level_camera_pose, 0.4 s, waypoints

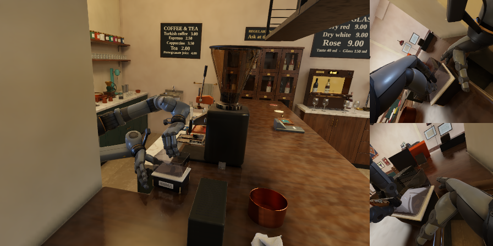R -88 447 763, 83 48 -28, -33 2 -95, 96, tips 15 -28 115, 33 141 99, 6 135 116, -12 33 68. L -37 373 796, 17 90 -40, 45 29 84, 0, tips 17 -35 123, 24 -51 124, 6 -51 124, -13 -51 121. Camera 477, 1 29 96, 100 -4 0
R478612441583548472467502405096t500500500i500500500m500500500r500500500 L491593449517590460545529584000t500500500i500500500m500500500r500500500

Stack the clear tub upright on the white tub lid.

Rt500499500i500501499r500500501 L491595449517590460545529584000t501490497i500506498m500504498r500501500
